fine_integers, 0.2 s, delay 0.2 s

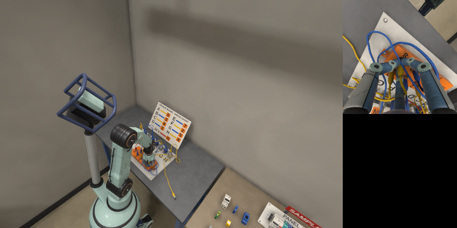R 258 60 56, 0 1 -100, -13 99 1, 9, tips 0 -8 146, 10 6 147, -15 8 147. Base. Camera -209 -497 1191, 60 48 -64, 67 -74 7
25780,6042,5606,1999,-31321,-91,882,0,-845,14640,1045,605,14731,-1483,770,14665,0,0,0

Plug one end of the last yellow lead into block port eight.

25634,6216,4844,2001,-31312,-75,4138,0,2454,12140,-2855,-1695,10731,2517,-1430,10965,3,-1,0
